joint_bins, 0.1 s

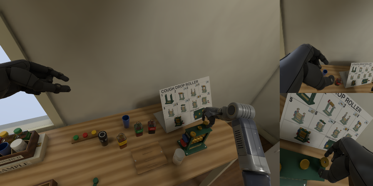R joints 44 40 -35 78 31 -76 -13, 585 -348 178, -1 0 -100, 100 9 -1, 20, tips 15 22 124, 16 72 126, 7 43 74, -10 40 65, -21 39 60. L joints 70 83 -20 128 90 -98 100, 378 204 572, 41 -71 -57, -87 -50 0, 19, tips 15 -23 124, 15 -70 126, 6 -44 74, -10 -40 66, -21 -39 59. Torso joints 721. Base. Camera 119 4 753, 78 3 -63, 4 -100 0

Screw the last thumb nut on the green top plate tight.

128 134 129 118 145 124 103 54 128 128 128 128 128 128 128 128 128 128 128 128 128 128 128 128 128 128 128 128 128 128 49 128 128 128 128 128 128 128 128 128 128 128 128 128 128 128 128 128 128 128
